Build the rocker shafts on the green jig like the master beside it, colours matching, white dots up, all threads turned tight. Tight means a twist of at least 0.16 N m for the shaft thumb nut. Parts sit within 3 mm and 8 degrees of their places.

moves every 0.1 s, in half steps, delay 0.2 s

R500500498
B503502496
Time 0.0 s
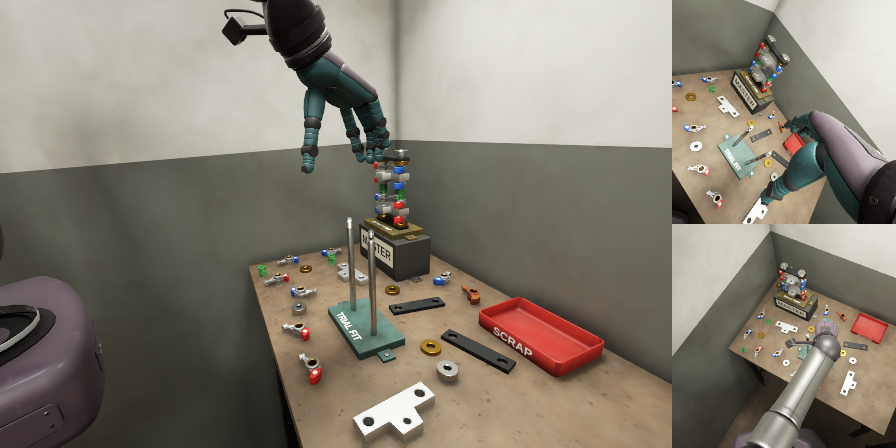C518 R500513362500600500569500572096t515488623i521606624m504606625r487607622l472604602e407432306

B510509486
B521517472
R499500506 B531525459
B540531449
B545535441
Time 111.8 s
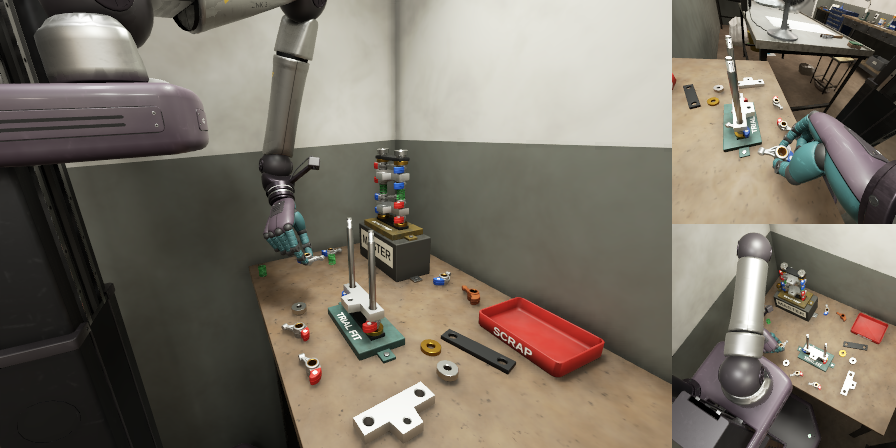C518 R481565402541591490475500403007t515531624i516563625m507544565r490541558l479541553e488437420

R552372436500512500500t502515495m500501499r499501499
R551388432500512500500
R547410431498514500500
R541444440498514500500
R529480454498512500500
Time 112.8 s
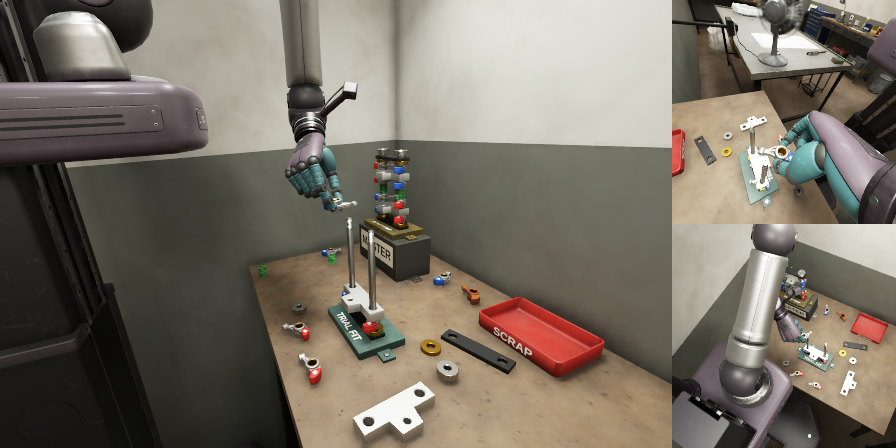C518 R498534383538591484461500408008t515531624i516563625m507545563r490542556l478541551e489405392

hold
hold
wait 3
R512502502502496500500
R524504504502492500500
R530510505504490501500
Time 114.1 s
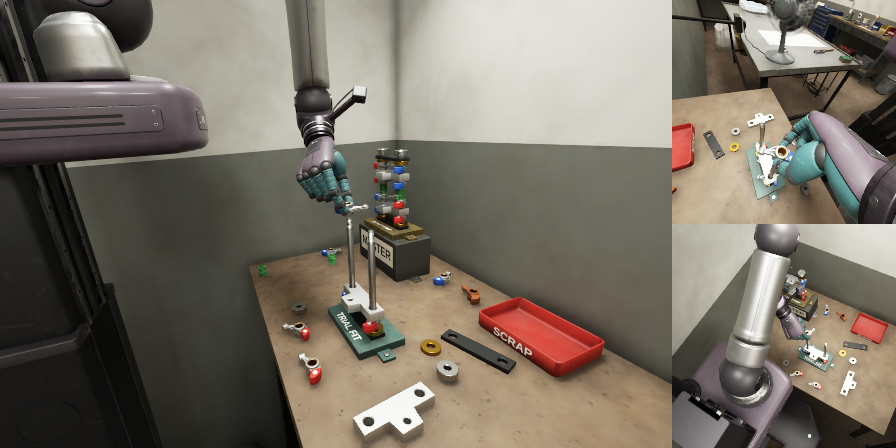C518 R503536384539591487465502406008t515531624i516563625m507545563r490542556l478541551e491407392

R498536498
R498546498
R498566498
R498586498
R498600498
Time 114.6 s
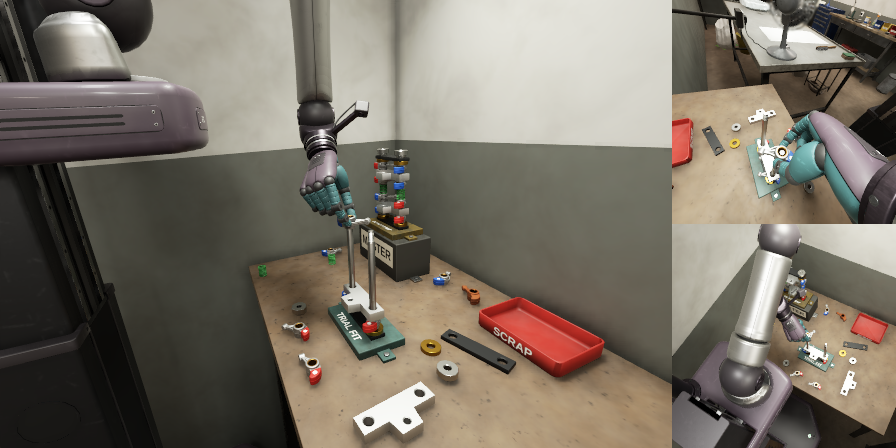C518 R504543384539591487465502406008t515531624i516563625m507545563r490542556l478541551e494413395

R498604498
R498600498
R498592498
R498574498
R498554498
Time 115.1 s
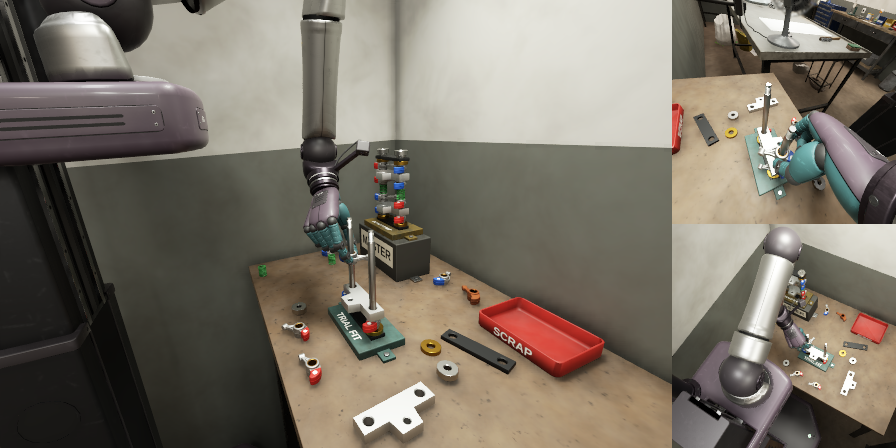C518 R504562384539591487465502406008t515532624i516563625m507545563r490542556l478541551e500430402

R498530498
R498514498
hold
hold
hold
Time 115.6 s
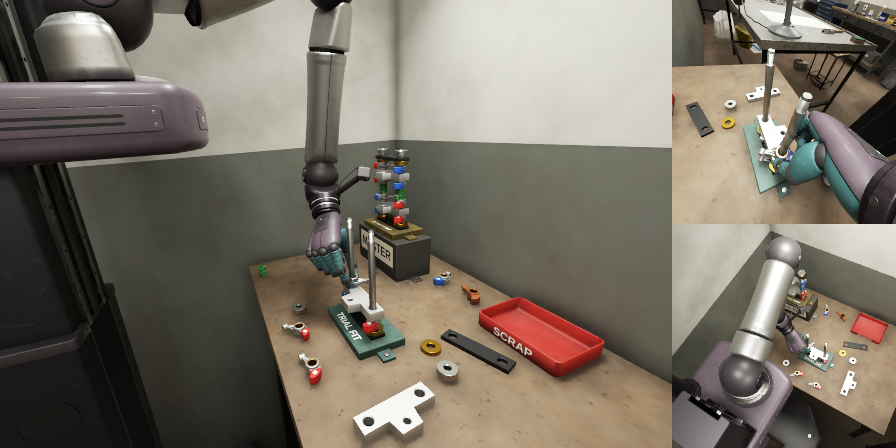C518 R504573384539591487465502406008t515532624i516563625m507545563r490542556l478541551e501441405

Rt501508498i501492498
Rt500501500i500500501
Rt500498500i500502500
Rt500496500i500504500
Rt500491500i500508500m500499503r500499502l500499502
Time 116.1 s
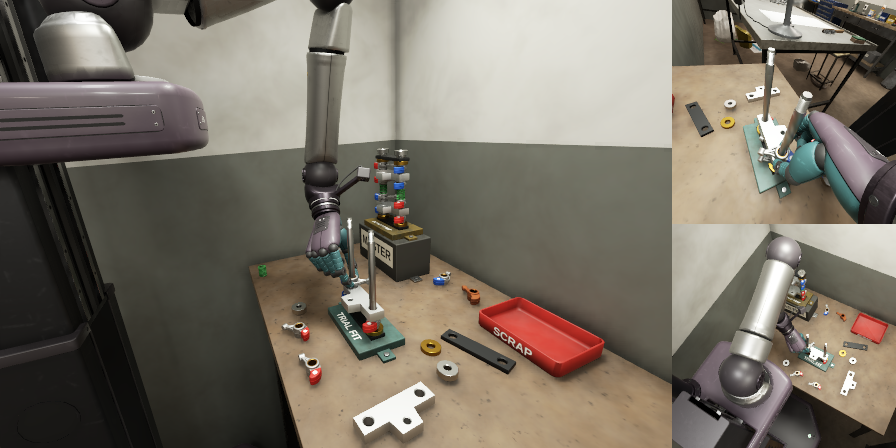C518 R504573385539591488465502406010t515530624i516565626m507545563r490542556l478541551e501441405

Rt500491500i499509500m500499506r500500504l500499504
Ri499505500r500499503l500499503
Ri500501500m500500506r500499506l501498503
Rm500500506l501498503
Rr500500504l501499503
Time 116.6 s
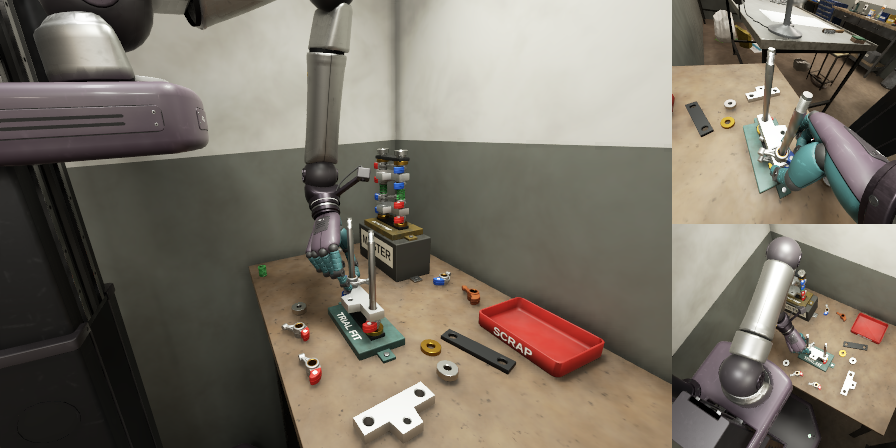C518 R504573384539591488465502406023t514521624i515573625m507544568r490541560l478540555e501441405

R498490498500498500500r500500502
R496472497r500500502l500500502
R476454498498486502500
R444444496498470502500l500500501
R431450486498452502500
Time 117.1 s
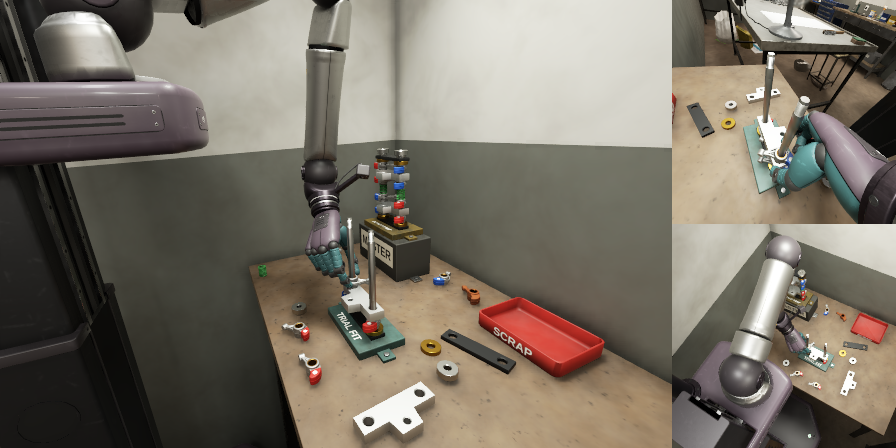C518 R503571384539591488466502406023t514520624i515573625m507544574r490540565l478539559e501440405

R443466469498440502500
R470484452499434504500
R496498440499436504500
R514508435499440504500
R524514433499444504500
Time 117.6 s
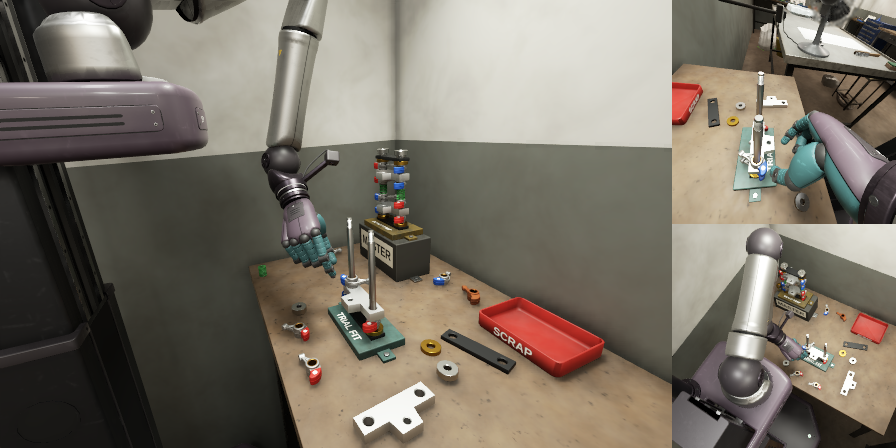C518 R494564380540592501501500400023t514520624i515573625m507544574r490540566l478539559e493433414

R530516432499444504500
R535518431500446502500
R539520430500444502500
R543524429500444502500
R548526427500442502500
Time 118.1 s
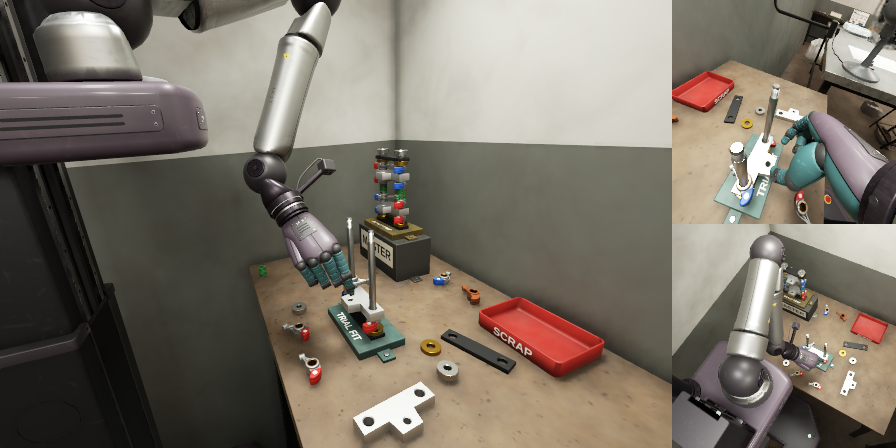C518 R501567366535592516543499410023t515520624i515573625m507544574r490540566l478539559e496444414

R548526425500440502500
R546526427500436502500
R541526430499432504500e536584437
R532524437499428504500
R522524445497424504500
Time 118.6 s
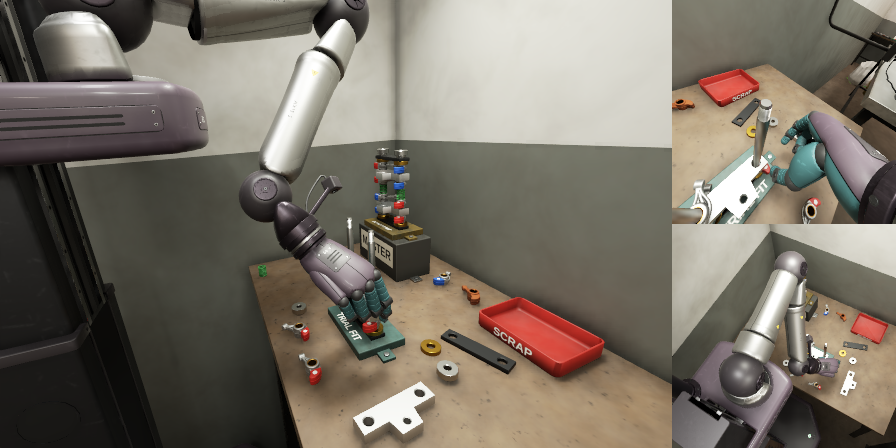C518 R510572354525593526573499432023t515520624i515573625m507544574r490540566l478539559e505456404

R509520459498422502500
R497516473498422502500e499590469
R479512490498422500500e491588484
R464508506498422500500e482584499
R447504525498422500500
